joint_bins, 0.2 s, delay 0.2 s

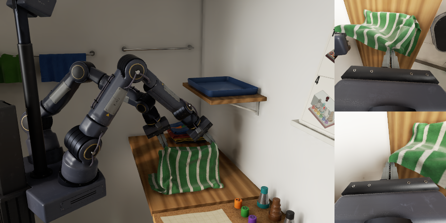R joints -2 31 -23 96 -60 11 156, 608 -406 202, 62 -27 -73, -62 40 -67, 2. L joints -60 63 -2 67 -30 53 -47, 426 -278 203, 38 -11 -92, -77 51 -39, 2. Torso joints 586. Base. Camera -507 -1202 729, 69 67 -27, 69 -72 -1

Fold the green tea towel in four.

146 119 137 133 127 117 117 0 118 135 126 116 126 136 135 2 128 128 128 128
